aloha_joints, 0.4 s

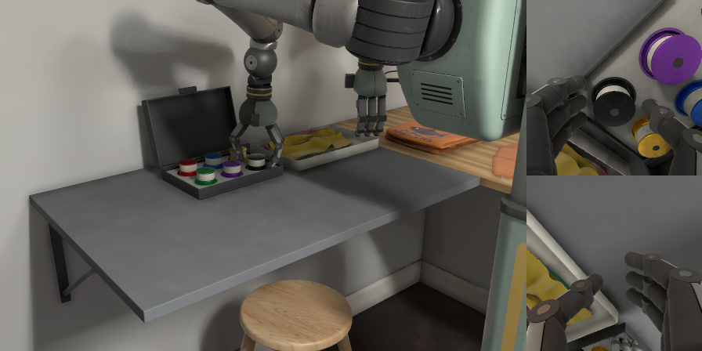R joints 114 25 -112 128 -72 5 42, 416 -107 115, 10 -6 -99, -85 51 -11, 24, tips 0 -21 145, 23 20 147, 0 20 147, -23 19 147. L joints 104 19 -120 93 -66 9 27, 561 115 46, 4 4 -100, 71 70 5, 59, tips 0 40 145, 23 -38 147, 0 -37 147, -23 -38 147. Torso joints 688. Base. Camera -461 869 479, 75 -56 -35, -61 -79 -1
[1.810, 0.337, -2.086, 1.618, -1.149, 0.149, 0.467, 0.47, 0.000, 0.040, 0.145, 0.023, -0.038, 0.147, 0.000, -0.037, 0.147, -0.023, -0.038, 0.147, 1.988, 0.428, -1.962, 2.240, -1.252, 0.080, 0.732, 0.19, 0.000, -0.021, 0.145, 0.023, 0.020, 0.147, 0.000, 0.020, 0.147, -0.023, 0.019, 0.147, 0.688, 0.000, 0.000, 0.000]

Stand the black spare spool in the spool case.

[1.845, 0.339, -2.093, 1.635, -1.151, 0.175, 0.478, 0.46, 0.000, 0.040, 0.145, 0.023, -0.038, 0.147, 0.000, -0.038, 0.147, -0.023, -0.037, 0.147, 1.987, 0.427, -1.963, 2.240, -1.252, 0.079, 0.732, 0.19, 0.000, -0.022, 0.145, 0.023, 0.019, 0.147, 0.000, 0.020, 0.147, -0.023, 0.020, 0.147, 0.689, 0.000, 0.000, 0.000]
